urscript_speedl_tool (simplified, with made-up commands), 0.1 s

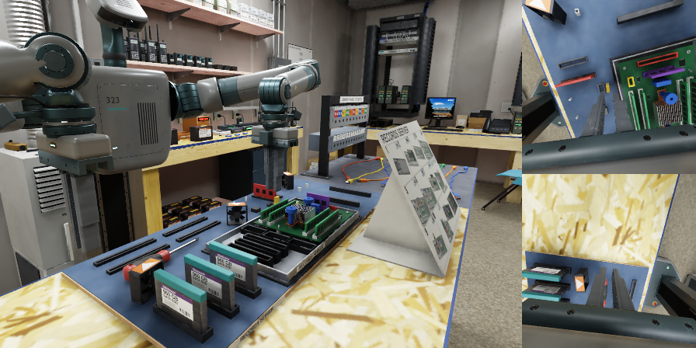R -269 216 438, 0 100 0, -81 0 59, 13. L 36 245 839, 0 100 0, 75 0 -66, 17. Camera 325, 0 24 97, 100 0 0

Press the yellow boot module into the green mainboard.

right: speedl(in_tool([0.000, 0.000, 0.000, 0.00, 0.00, 0.00]), a=5)
right: rq_move(228)
left: speedl(in_tool([0.034, -0.003, 0.088, 0.00, 0.00, 0.00]), a=5)
left: rq_move(220)
